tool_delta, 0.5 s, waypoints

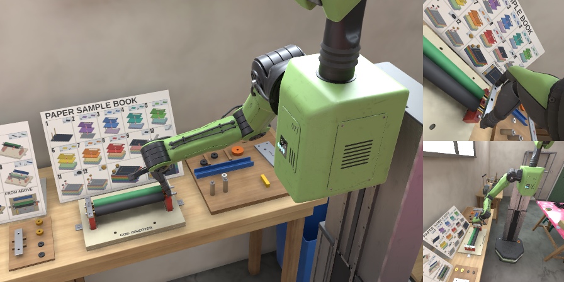R -159 944 1109, 24 96 12, -33 -4 94, 60, tips 15 -4 125, 15 97 126, 6 45 63, -11 43 56. Base. Camera 1052, -1 58 81, 100 1 0

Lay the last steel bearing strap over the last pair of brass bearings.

R501500506501500500485t500509501i500494501m500499501r500500500 B500500500
